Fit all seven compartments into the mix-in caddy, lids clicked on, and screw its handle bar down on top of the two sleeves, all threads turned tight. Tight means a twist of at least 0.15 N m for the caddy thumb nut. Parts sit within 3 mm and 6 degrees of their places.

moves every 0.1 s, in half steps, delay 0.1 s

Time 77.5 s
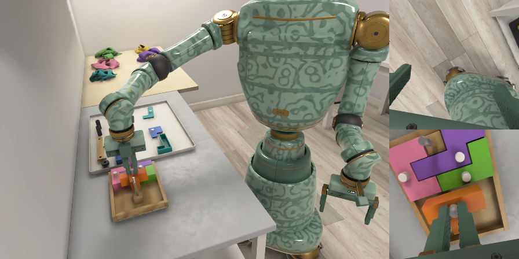C530 R441633419500600500598500521011e461572488 L599668396499600500411499546110e625628462

R502504501
R502506501
R501508503
R499508502
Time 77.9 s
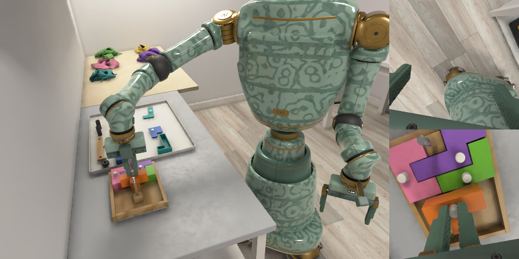C530 R441634419500600501598500521011e462573487 L599668396499600500411500546110e625628462

R500508500
R502508501
R502508501
R500508500
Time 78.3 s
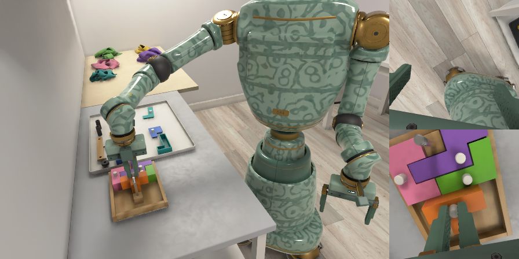C530 R441636419500600501598500521011e462574487 L599668396499600500411500546110e625628462

R500508500
R502508501
R501508503
R499508502
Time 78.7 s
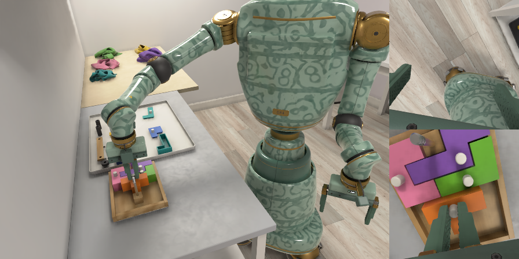C530 R441638419500600501598500521011e463575487 L599668396499600500411500546110e625628462

R500510500
R500510500
R502508501
R502506501
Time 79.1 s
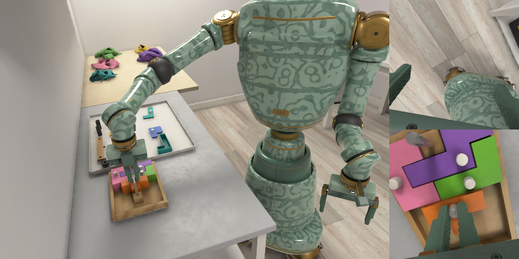C530 R441640419500600501598500521011e463576486 L599668396499600500411500546110e625628462

R502506501
R500506500
hold
R502502501500498500500
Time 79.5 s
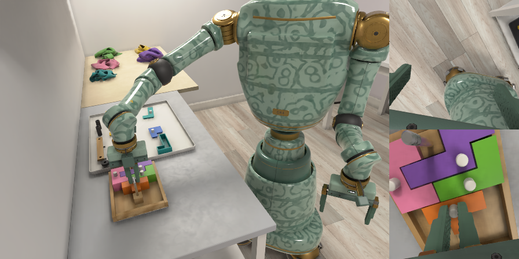C530 R441642419500600501598500521011e464576486 L599668396499600500411499546110e625628462

hold
hold
R500502500500500500510
R500502500500500500509
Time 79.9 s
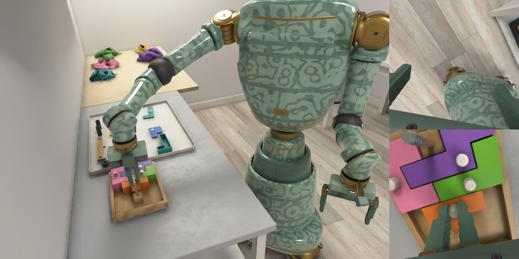C530 R441642419500600501598500521014e464576486 L599668396499600500411499546110e625627462

hold
hold
hold
hold
R502478501
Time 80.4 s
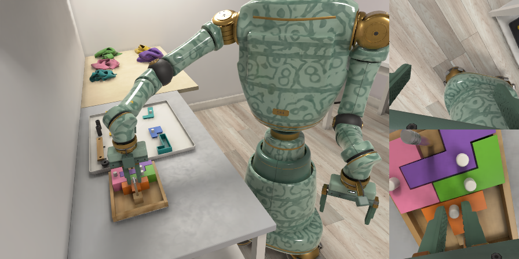C530 R441642419500600501598500521020e464577486 L599668396499600500411500546110e625628462

R501456503
R502438511500496500500
R503430524500488500503
R506432549501476498500
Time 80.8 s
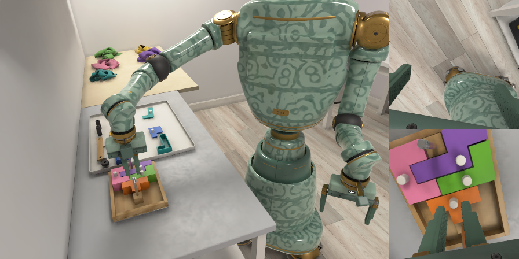C530 R441633420499600501597500524020e461573488 L599668396499600500411499546110e625628462

R509440573501464498503
R515462594501456498500
R517482605501450498503
R518500608501448498500
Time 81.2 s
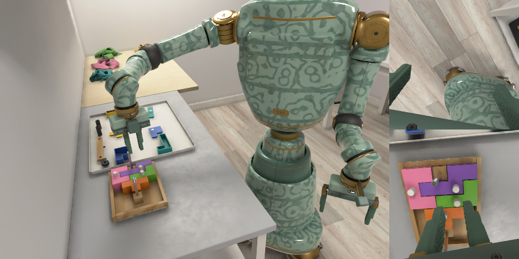C530 R444622436499600500587500549028e453567505 L599668396499600500411499546110e625627462

R518510608501446498500
R518520608501446498500
R520526609501448498500
R518528610501448498500
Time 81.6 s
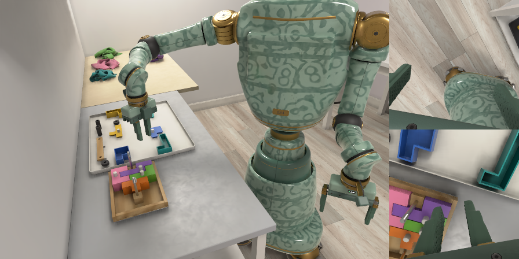C530 R447625459500600500562500578028e450564527 L599668396499600500411499546110e625628462

R518530610501446498500
R518532608501446498500
R519532606500448500500
R519530606500448500500
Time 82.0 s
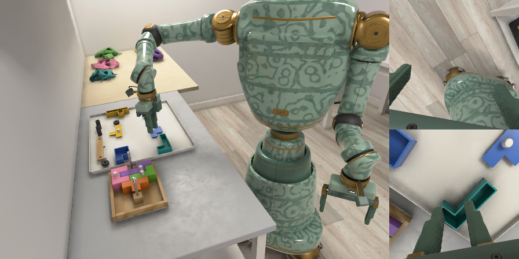C530 R451632481500600500528500596028e452557548 L599668396499600500411499546110e625628462

R517528605502450501500
R516526599503452499500
R515524586501458498500
R511520563500470500500
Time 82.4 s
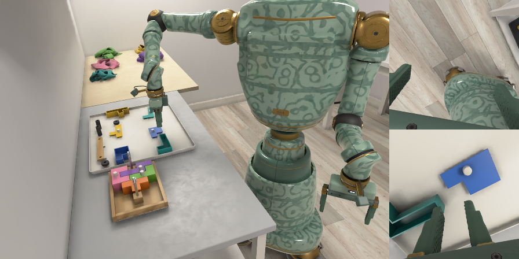C530 R454638503500600501491499600028e458546562 L599668396499600500411499546110e625628462

R505514539500480500500
R502508518
hold
hold
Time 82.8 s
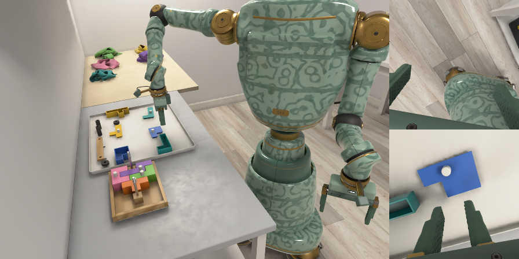C530 R456640510500600501479499598028e461541566 L599668396499600500411499546110e625628462

hold
B502498500
B508491500
B514484500
B517480501
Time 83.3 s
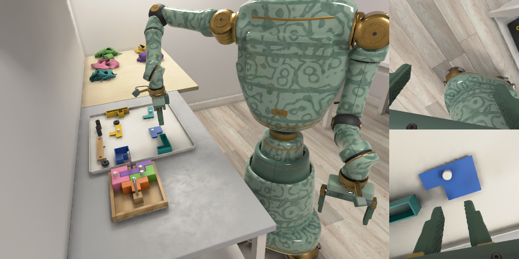C530 R453640509499600501479499598028e459541566 L596668395499600500411499546110e623628461

B516481501
B510488500
hold
hold
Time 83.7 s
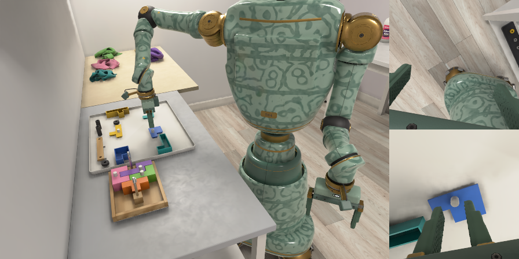C530 R444641507500600501479499598028e450541563 L587668393500600500411500546110e614628459

hold
hold
hold
R502498501
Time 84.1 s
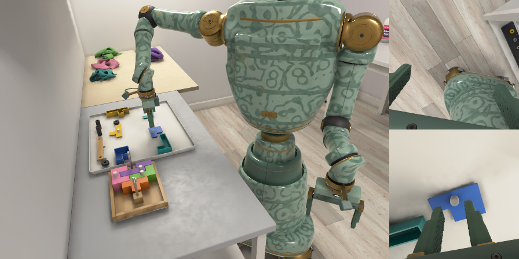C530 R444640507500600501479499598028e450541563 L587668393499600500411500546110e614628459

hold
hold
hold
R500504500
R500508500
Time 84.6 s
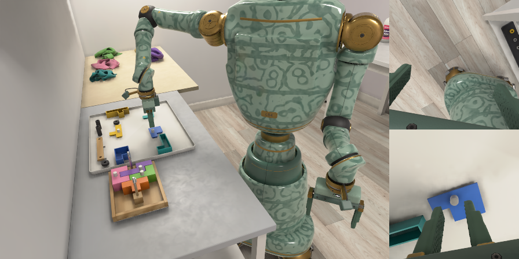C530 R444640507500600501479499598028e450541563 L587668393499600500411500546110e614628459

R499516502
R499524502
R500528500
R502528501
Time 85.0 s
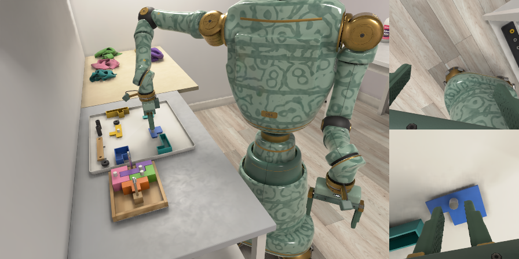C530 R444644508500600501479499598028e449542562 L588668393499600500411500546110e614628459

R502520501
R500512500
hold
hold
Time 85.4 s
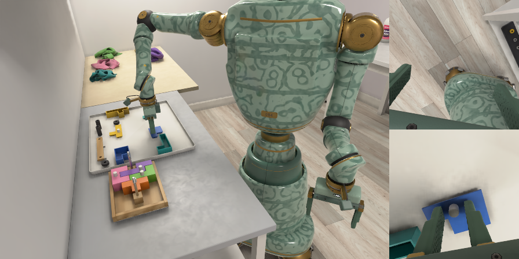C530 R444648508500600501479499598028e447545561 L588668393499600500411500546110e614628459

R502500501498498499472
hold
R500498500499500502500
R500498500
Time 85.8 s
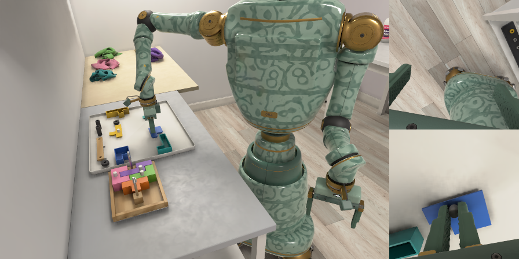C530 R444649508500600500479500598012e447545561 L588668393499600500411499546110e614628459

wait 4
R500500500
hold
hold
R500472500
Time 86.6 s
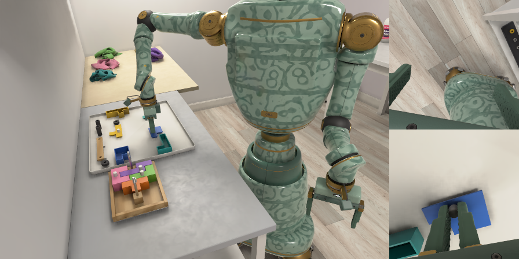C530 R444649508499600500479500598011e447545561 L588668393499600500411500546110e614628459

R500442500
R497424498
R493424488501500498500
R481440466
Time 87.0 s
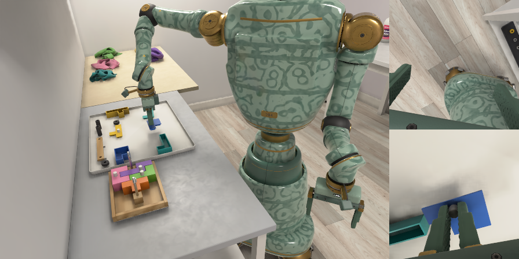C530 R444637507499600500479500598011e450539564 L588668393499600500411499546110e614628459

R467462445
R453484422
R446496404
R441506397
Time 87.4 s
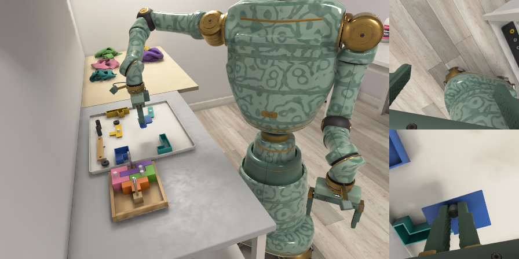C530 R436630494500600501479499598011e447543560 L588668393499600500411500546110e614628459

R441510397
R445514402
R452514413e485556418
R464512438e490530436
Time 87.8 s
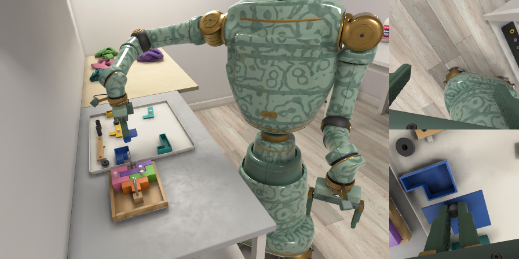C530 R424632473501600501479499598011e441560543 L587668393499600500411500546110e614628459

R476508460e496518459
R488504482
hold
hold
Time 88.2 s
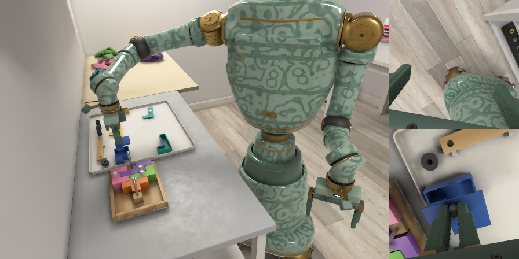C530 R420634465500600501479499598011e440565533 L587668393499600500411500546110e614627459

hold
R498508499
R497516498
R492522495
R491526492
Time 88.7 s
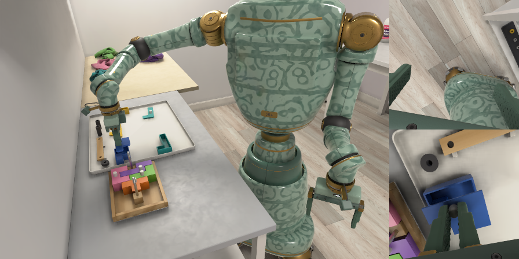C530 R419636465500600501479499598011e440566533 L588668393499600500411500546110e614627459

R493524493
R495520497
R498512499
R500506500
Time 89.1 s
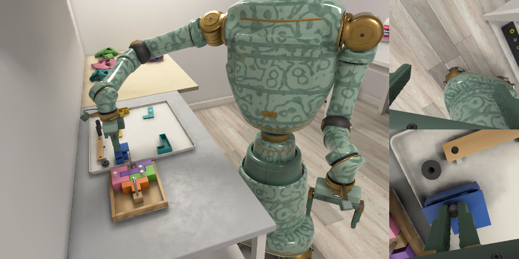C530 R417641464500600501479499598011e440569530 L588668393499600500411500546110e614627459

R500504500
R500506500
hold
hold
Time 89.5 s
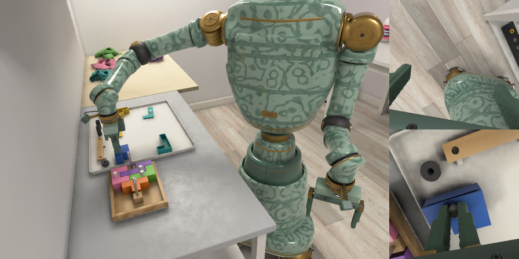C530 R417642464500600501479499598011e440570530 L588668393499600500411499546110e614627459

hold
R502502501
R502506501
R502508501
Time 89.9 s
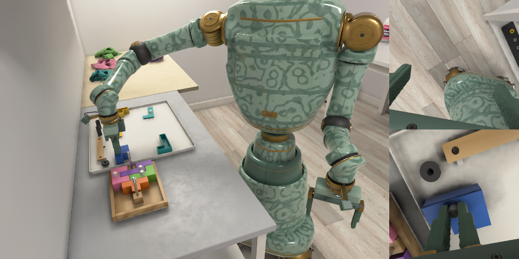C530 R417643464500600500479499598011e440570530 L588668393499600500411499546110e614627459

R502510501
R502514501
R502516501
hold
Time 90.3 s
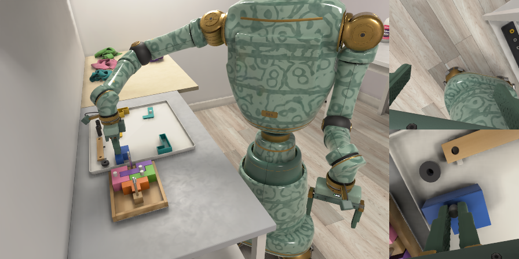C530 R417643464499600500479500598011e440570529 L588668393499600500411499546110e614627459

R502514501
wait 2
R502486501
R502456501500498500500
R502420497500492500500
R507402493500482500500
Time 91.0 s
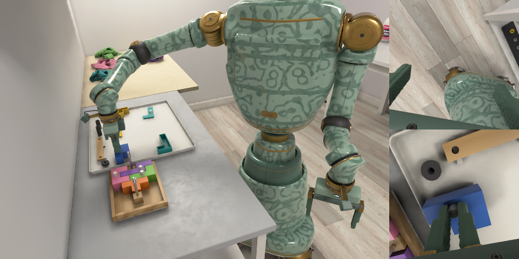C530 R417640464499600500478500598011e440568530 L587668393500600500411500546110e614627459

R518400480500462500500
R525408469501442498500
R535422458501424498500
R541434453500412500500
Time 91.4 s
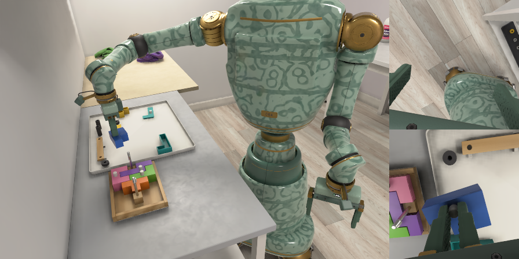C530 R420620460499600500454500589011e438562530 L588668393499600500411500545110e614627459

R542452451500406500500
R542468451500404500500
R542482451500406500500
R542492451500406500500
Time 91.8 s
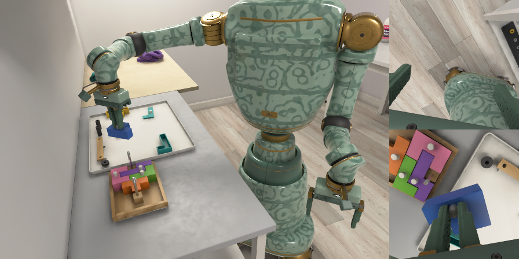C530 R429609450500600500409500540011e438559521 L588668393499600500411500546110e614627459

R542498451500406500500
R542502451500406500500
R542504451500406500500
R541504453500406500500
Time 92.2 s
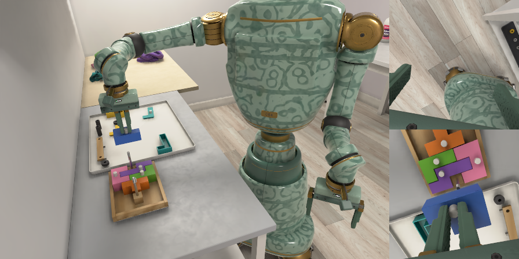C530 R438609439500600501404500472011e438557511 L588668393499600500411500546110e614627459

R541506453498406499500
R544506452498406499500
R542508454500406500500
R541506453500406500500
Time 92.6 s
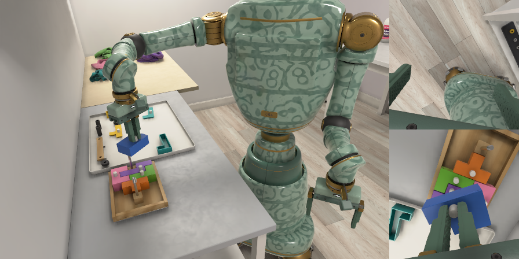C530 R447610429500600500444500417011e440556500 L588668393499600500411500546110e614627459

R537506455500414500500
R535506461500424500500
R526504472498444499500
R515502484498464499500
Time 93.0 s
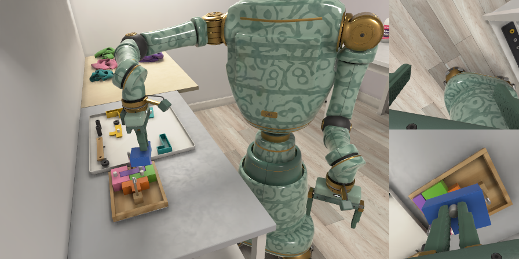C530 R455612419500600501504501400011e444554490 L588668393499600500411500546110e614627459

R507502493499482502500
hold
R502498501500500500500
hold
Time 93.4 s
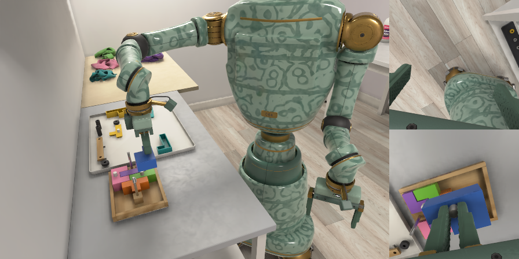C530 R457613417499600501521501402011e445554487 L588668393499600500411500546110e614627459

hold
R500506500
R498514499
R497530501500502500500
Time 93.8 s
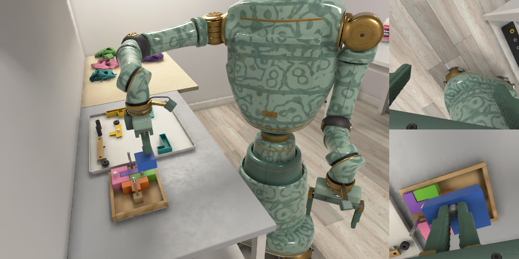C530 R457614417500600501521501402011e445554488 L588668393499600500411499546110e614627459

R497542501
R500550500
R502554501498500499500
R502554501
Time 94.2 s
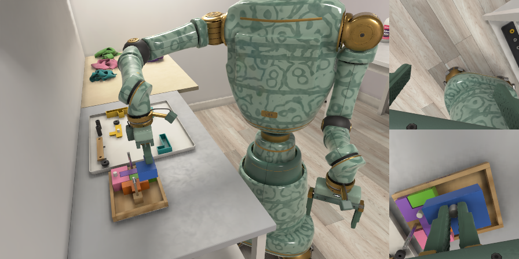C530 R456623417500600501520501402011e446558487 L588668393499600500411500546110e614627459

R499548502
R500534500
R502520501
R502508501
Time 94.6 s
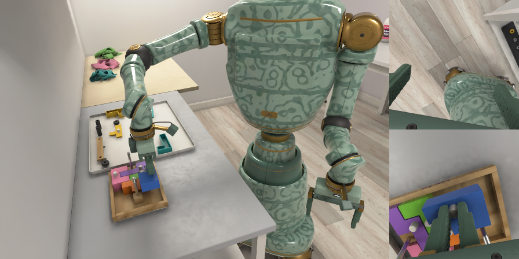C530 R456632417501600500520500402011e447564487 L588668393499600500411500546110e614627459

hold
hold
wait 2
R500502500
R500504500502500501500
